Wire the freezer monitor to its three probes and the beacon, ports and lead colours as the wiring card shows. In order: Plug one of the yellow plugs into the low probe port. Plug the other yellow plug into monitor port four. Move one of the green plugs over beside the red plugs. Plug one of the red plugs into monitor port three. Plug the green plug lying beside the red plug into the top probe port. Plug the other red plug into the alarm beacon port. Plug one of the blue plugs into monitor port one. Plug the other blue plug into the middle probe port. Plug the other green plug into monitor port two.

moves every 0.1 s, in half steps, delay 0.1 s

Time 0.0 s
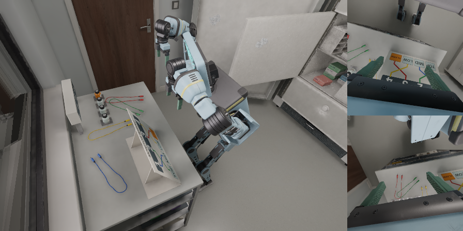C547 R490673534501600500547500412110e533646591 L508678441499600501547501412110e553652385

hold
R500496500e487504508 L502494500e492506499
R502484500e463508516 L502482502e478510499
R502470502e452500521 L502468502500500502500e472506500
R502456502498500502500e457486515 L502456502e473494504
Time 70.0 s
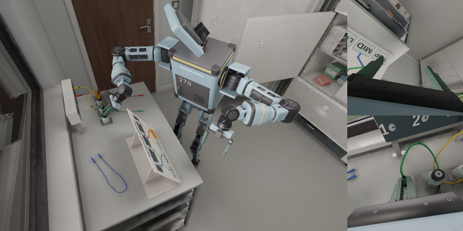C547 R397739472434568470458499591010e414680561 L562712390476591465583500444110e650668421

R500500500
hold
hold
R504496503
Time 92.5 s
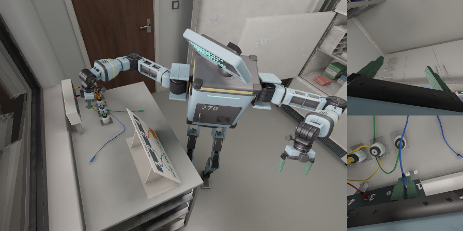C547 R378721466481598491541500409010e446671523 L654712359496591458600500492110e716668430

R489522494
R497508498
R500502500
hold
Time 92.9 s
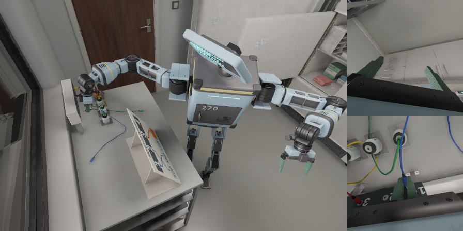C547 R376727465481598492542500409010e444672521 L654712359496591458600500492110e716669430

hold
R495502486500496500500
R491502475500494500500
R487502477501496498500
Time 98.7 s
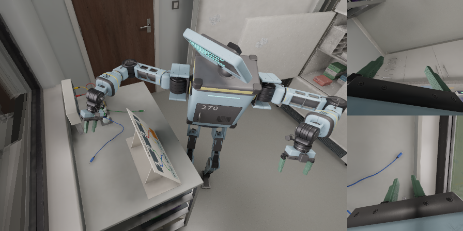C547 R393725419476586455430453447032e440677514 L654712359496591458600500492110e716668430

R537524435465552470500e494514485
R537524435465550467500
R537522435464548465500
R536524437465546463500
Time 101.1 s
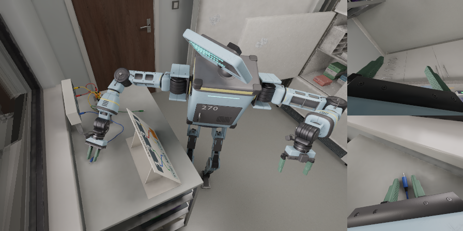C547 R393758395476567429405500532032e433680494 L654712359496591458600500492110e716668430

hold
hold
R500504500501500498468
hold
hold
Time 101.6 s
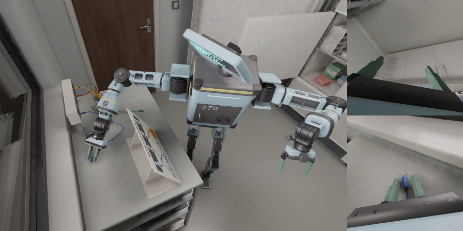C547 R393758396475566429405500533025e433680494 L654712359496591458600500492110e716668430

hold
hold
R504496498
R503486500
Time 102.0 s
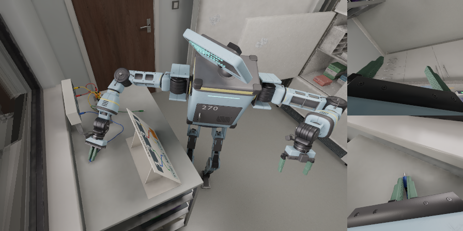C547 R393758396476567429405500533011e433680494 L654712359496591458600500492110e716668430

R501466498
R500446500502498501500
R499428507505496506500e512504543
R501416518511494511500
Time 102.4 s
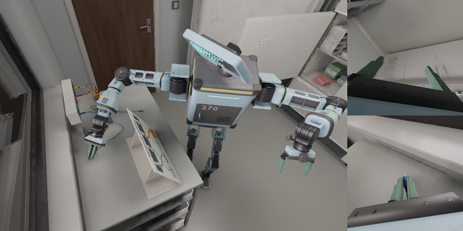C547 R393751395476567430405500532011e434680498 L654712359496591458600500492110e716668430

R497406536522492520500
R496404550535486530500
R495400562543482536500e513486533
R495402572550478536500e512486530
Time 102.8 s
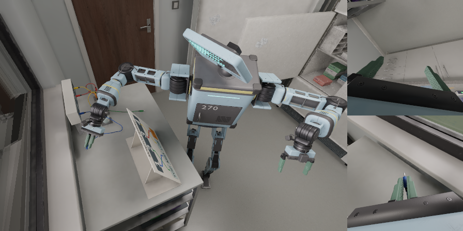C547 R392731403470574439405480523011e437678507 L654712359496591458600500492110e716668430

R495416585554476535500e512482527
R495432595557474531500e514478528
R494454609558474527500e519476535
R494472622559474525500e526472545
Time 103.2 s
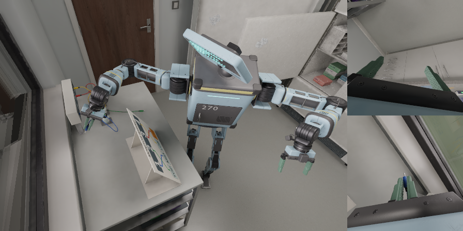C547 R391713421458583463412452493011e440675514 L654712359496591458600500492110e716668430

R495482628560472521500e532468550
R494486632562472515500e536464551
R495490633563472511500e539462548
R497492632562474508500e543458546
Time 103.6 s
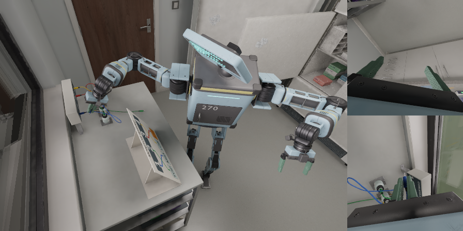C547 R390708449449585491426451454010e447668525 L654712359496591458600500492110e716668430

R498502630563474503500e542454540
R497512627563476501500e543454533
R497528612555480497500e534462524
R497546589546484496500e521476512
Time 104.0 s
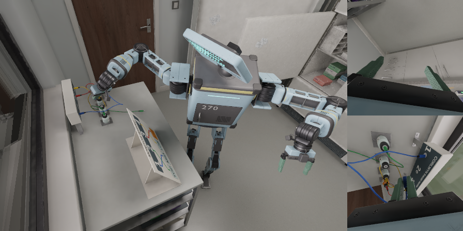C547 R389708477444580520440478423010e457658534 L654712359496591458600500492110e716668430

R497560556530488498500e506492505
R499572530515494497500e494506498
R499574512506498499500e486514492
R499570502e483520489
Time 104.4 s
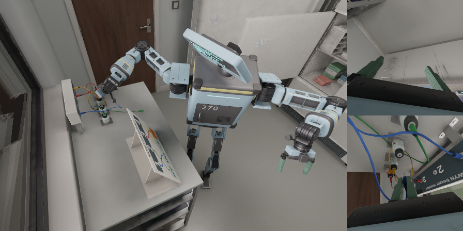C547 R388720491443575534448499415010e459656536 L654712359496591458600500492110e716668430

R501552498e486516492
R501532498e492510494
R500516500
hold
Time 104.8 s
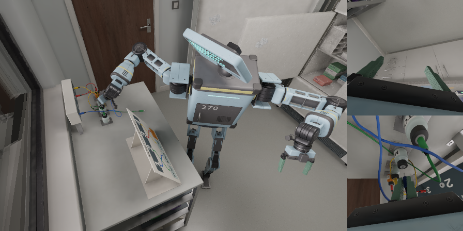C547 R388732492443575534448500415010e456659534 L654712359496591458600500492110e716668430

hold
hold
hold
R498510503502500497500
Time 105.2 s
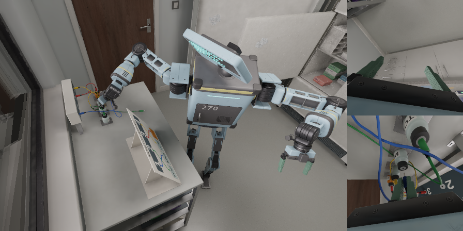C547 R388733492443575534448499415010e456660534 L654712359496591458600500492110e716668430

R495520506504500495500
R496520505502500497500
R499514502
R500514500
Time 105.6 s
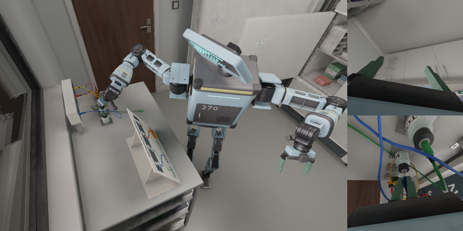C547 R388736492445575536448502415010e454660532 L654712359496591458600500492110e716668430

R501514498
R500510500
hold
hold
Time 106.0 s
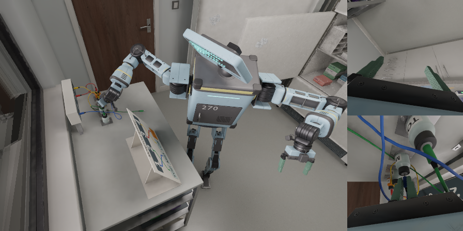C547 R387738492444575536448502415010e454661532 L654712359496591458600500492110e716668430

hold
R500516500498500496500
R500526500e496514499
R500522500498500496500
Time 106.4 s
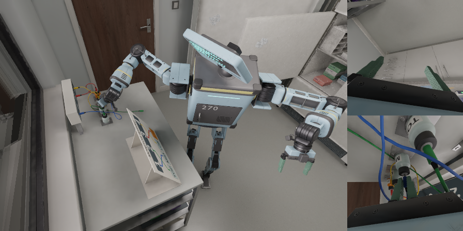C547 R387739492445575535448502415010e453661531 L654712359496591458600500492110e716668430

hold
hold
hold
hold
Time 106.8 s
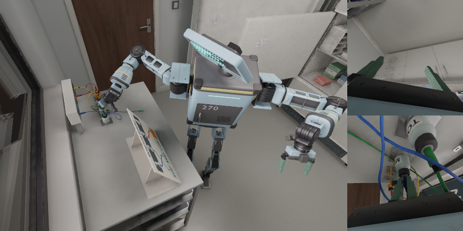C547 R387739492444575535448501415011e453662532 L655712359496591458600500492110e716668430

R502522501
R502524501
hold
hold
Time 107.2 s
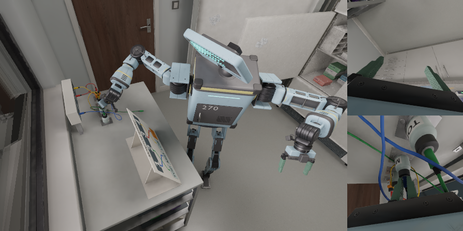C547 R387740492444575535448501415011e453662531 L654712359496591458600500492110e716668430

hold
R500520503
R500522503
hold
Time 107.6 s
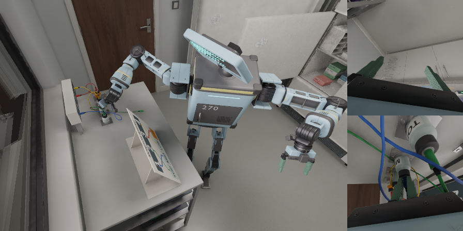C547 R387741492444575535448501415011e453662531 L655712359496591458600500492110e716668430

R500520503
R502514501499500494500
R502508501501500496500
R502506501
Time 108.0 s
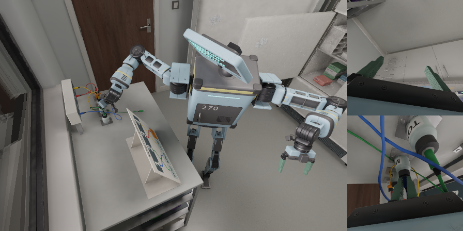C547 R387741492444575535448501415011e453662531 L654712359496591458600500492110e716668430

hold
hold
R502502501
R502498501501500498500
hold
